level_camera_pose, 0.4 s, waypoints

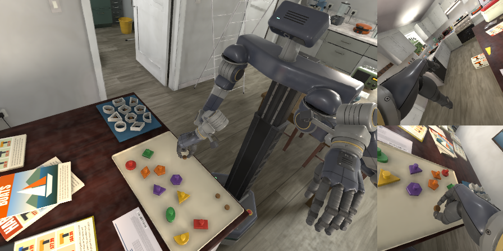R 70 754 625, -2 100 -1, -99 -2 -11, 9, tips 15 28 125, 15 62 126, 6 44 72, -10 40 64, -21 39 58. L 320 412 226, -22 91 -36, 47 42 78, 96, tips 15 12 123, 21 -106 124, 4 -106 125, -13 -107 122, -28 -104 102. Base. Camera 821, 8 67 74, 99 -12 0
R517689406498600499401498489009t500500500i500500500m500500500r500500500l500500500 L580603307478591464547542578096t500500500i500500500m500500500r500500500l500500500 B500500500

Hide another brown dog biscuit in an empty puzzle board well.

R501689429498600500405498531006t500502500i500498499m500500501
